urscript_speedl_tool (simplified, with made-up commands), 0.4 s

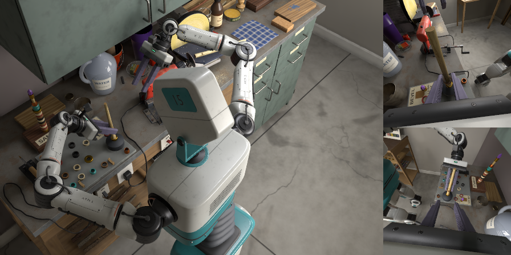R -178 1179 1160, -46 74 -48, -73 0 69, 44. L -296 1317 1051, 54 71 46, 65 0 -76, 27. Base. Camera 1436, 2 78 63, 100 -2 0

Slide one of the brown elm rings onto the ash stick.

right: speedl(in_tool([0.000, 0.000, 0.000, 0.00, 0.00, 0.00]), a=5)
right: rq_move(167)
left: speedl(in_tool([-0.063, 0.002, 0.065, 0.00, 0.00, 0.00]), a=5)
left: rq_move(171)
set_base([0.000, 0.000, 0.000])
